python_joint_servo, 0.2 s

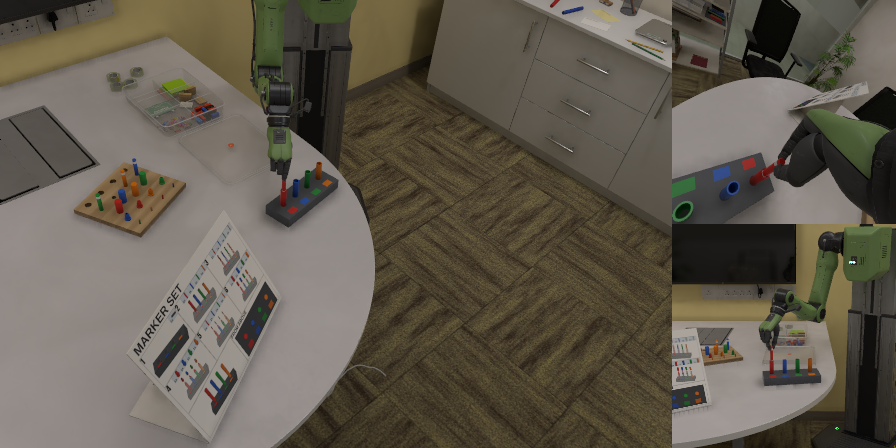R joints 14 4 106 -83 6, 547 -183 154, 0 0 -100, 100 -10 0, 1, tips 15 34 124, 16 56 125, 6 44 63, -10 42 56. Torso joints 764. Base. Camera 1829 -356 1247, -69 18 -70, 18 98 8
arm.servo_j([0.243, 0.063, 1.845, -1.446, 0.104])
arm.gripper.move(0.001)
arm.move_thumb(0.015, 0.034, 0.124)
arm.move_index(0.016, 0.056, 0.125)
arm.move_middle(0.006, 0.044, 0.063)
arm.move_ring(-0.010, 0.042, 0.056)
torso.move(0.764)
base.move(0.000, 0.000, 0.000)

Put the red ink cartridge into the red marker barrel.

arm.servo_j([0.212, 0.059, 1.786, -1.354, 0.098])
arm.gripper.move(0.000)
arm.move_thumb(0.016, 0.046, 0.121)
arm.move_index(0.018, 0.044, 0.121)
